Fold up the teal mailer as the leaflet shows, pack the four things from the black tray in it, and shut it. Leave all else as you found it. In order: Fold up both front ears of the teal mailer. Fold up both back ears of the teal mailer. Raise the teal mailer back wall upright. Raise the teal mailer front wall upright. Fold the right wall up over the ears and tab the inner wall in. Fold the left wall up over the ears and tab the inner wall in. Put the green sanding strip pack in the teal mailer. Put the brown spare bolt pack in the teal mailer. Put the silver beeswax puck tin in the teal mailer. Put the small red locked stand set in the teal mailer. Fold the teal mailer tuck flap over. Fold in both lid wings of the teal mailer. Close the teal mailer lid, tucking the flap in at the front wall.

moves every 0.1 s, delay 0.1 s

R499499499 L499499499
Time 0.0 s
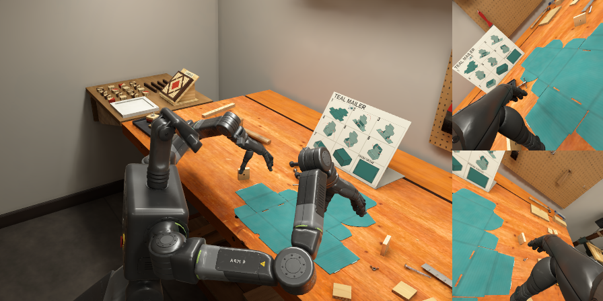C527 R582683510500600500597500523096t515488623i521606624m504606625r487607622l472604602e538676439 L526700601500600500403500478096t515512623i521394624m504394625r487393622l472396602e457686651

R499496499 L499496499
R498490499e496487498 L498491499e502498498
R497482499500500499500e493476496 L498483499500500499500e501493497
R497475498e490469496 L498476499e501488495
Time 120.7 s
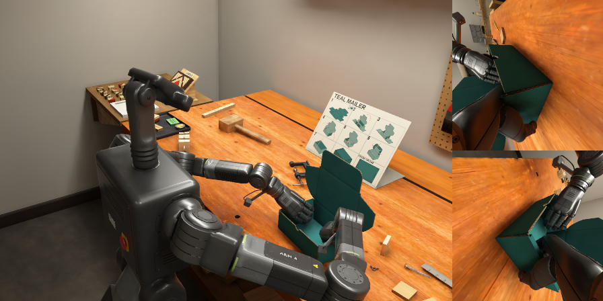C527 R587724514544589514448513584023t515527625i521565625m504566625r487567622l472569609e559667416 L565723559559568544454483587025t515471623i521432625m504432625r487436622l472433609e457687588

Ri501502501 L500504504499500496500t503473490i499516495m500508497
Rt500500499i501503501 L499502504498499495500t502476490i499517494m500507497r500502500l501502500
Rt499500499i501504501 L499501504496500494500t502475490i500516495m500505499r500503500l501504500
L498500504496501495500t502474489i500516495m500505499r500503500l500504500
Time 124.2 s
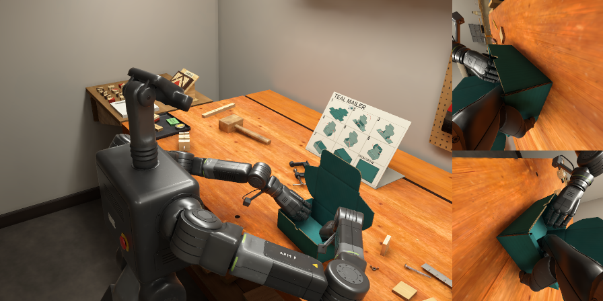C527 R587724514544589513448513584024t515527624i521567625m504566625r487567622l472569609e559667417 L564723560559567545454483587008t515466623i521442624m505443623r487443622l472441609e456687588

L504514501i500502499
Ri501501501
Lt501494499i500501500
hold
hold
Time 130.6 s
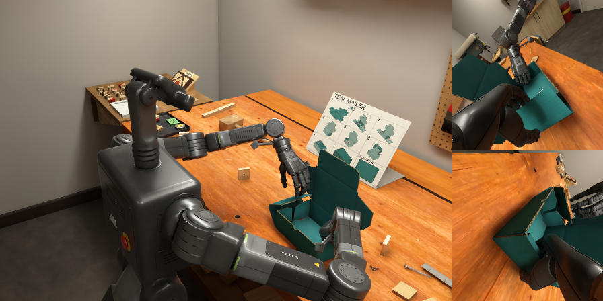C527 R588725516544589511452513587018t516531623i521562624m504565625r487561622l473563609e559667417 L555699565512599496450510586061t515491624i521414625m504416625r487415622l473415610e467670591

L498499508491496483500
L498499508491496482500
Rt500499500 L498500507491496482500
Rt500499501 L498500507491495482500
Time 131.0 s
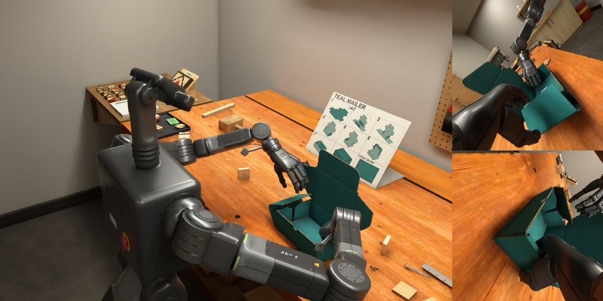C527 R587725515544589511452513587019t515529624i520562624m504566625r487561622l473563609e559667417 L555699568535593486451531582061t515491624i521415625m504415625r487414622l472412610e456678593

L499500507491495482500
Ri501504501 L499501507491496483500
L499502506491496483500
L498507505492497486500
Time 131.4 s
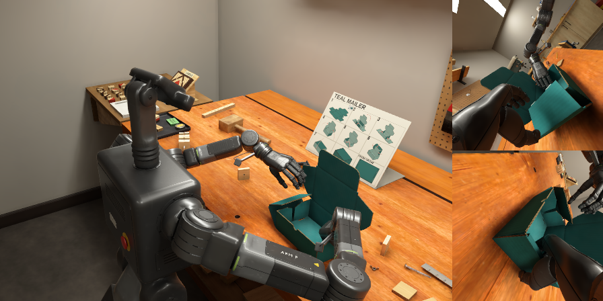C527 R588725515544589511452513587021t515528624i520563624m504566625r487561622l473563609e559667417 L556698571559578478457553573061t515491624i521415625m504415625r487414622l472412610e445690591

L499515503493497489500
L500523500495498493500
L502527496496499496500e498515487
L503526492
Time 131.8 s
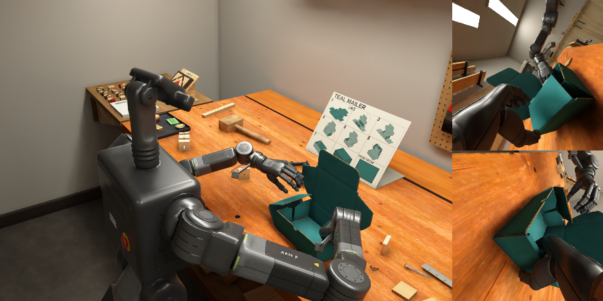C527 R588725515544589511452513587021t515528624i520563624m504566625r487561622l473563609e559667417 L556704572568569475461562568061t515491624i521415625m504415625r487414622l472412610e443696587

L505522488
L505516488
L505510490
L505503490501500501500
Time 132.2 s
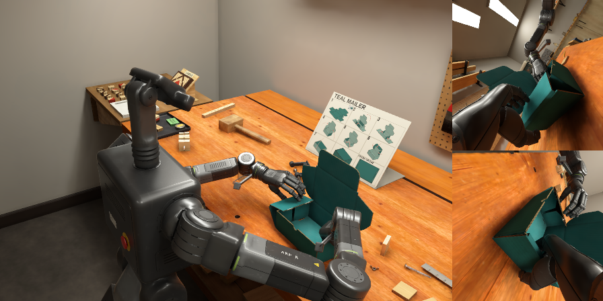C527 R588725515544589511452513587021t515528624i521563624m504566625r487561622l473563609e559667417 L558713567568568474462563567062t515491624i521415625m504415625r487414622l472412610e444700582

L507496486504500502500
L508493483506500503500
L507492484506500503500
L506493487505500502500
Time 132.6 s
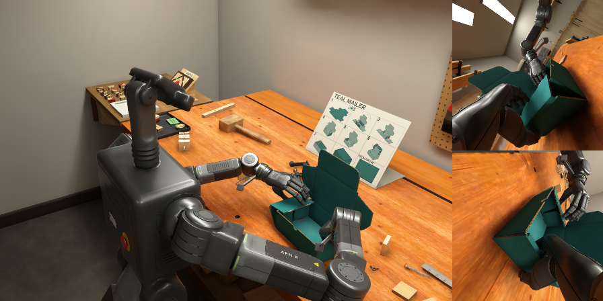C527 R588725515544589511452513587021t515528624i521563624m504566625r487561622l473563609e559667417 L561712563567571478460559570062t515492624i521414625m504415625r487414622l472412610e446699582

L505493488505500502500
L506495488505500502500
L506496487504500502500t500499501
L505498488507501503500
